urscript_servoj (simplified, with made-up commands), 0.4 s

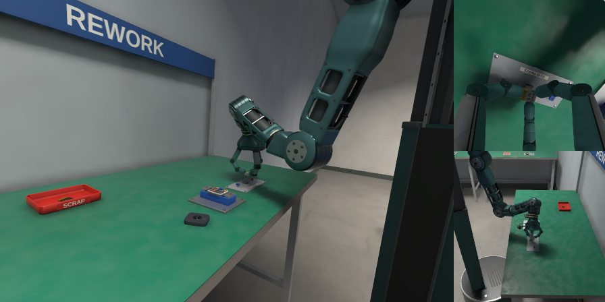R joints 43 11 108 -42 -106 -116, 294 -296 838, 0 0 -100, 55 84 -1, 23, tips 0 -20 136, 17 10 136, -17 10 136. Torso joints 664. Base. Camera 270 466 1036, 14 -98 -15, -99 -15 7
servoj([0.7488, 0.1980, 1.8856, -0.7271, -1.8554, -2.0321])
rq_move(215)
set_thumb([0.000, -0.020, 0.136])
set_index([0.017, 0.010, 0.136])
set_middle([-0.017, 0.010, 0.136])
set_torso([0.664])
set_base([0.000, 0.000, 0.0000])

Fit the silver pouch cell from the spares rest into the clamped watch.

servoj([0.6735, 0.1580, 2.0114, -0.7141, -1.8687, -2.1506])
rq_move(241)
set_thumb([0.000, -0.018, 0.135])
set_index([0.014, 0.009, 0.134])
set_middle([-0.014, 0.008, 0.134])
set_base([0.000, 0.000, -0.0002])
